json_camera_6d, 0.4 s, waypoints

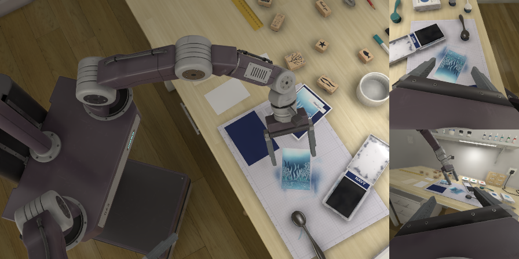R -18 317 1179, 73 -61 32, 65 45 -61, 110. L 290 78 1344, 26 81 53, -97 24 10, 105. Camera 2285, -9 -32 -94
{"right": {"position": [-0.018, 0.317, 1.179], "rotation": [-0.231, -0.649, -0.725, 0.648, 0.453, -0.612], "gripper": 0.110}, "left": {"position": [0.290, 0.078, 1.344], "rotation": [0.042, 0.538, -0.842, -0.966, 0.238, 0.104], "gripper": 0.105}}

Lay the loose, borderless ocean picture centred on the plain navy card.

{"right": {"position": [-0.018, 0.317, 1.179], "rotation": [-0.233, -0.648, -0.725, 0.648, 0.452, -0.613], "gripper": 0.110}, "left": {"position": [0.307, 0.114, 1.378], "rotation": [0.020, 0.581, -0.814, -0.992, 0.116, 0.058], "gripper": 0.105}}
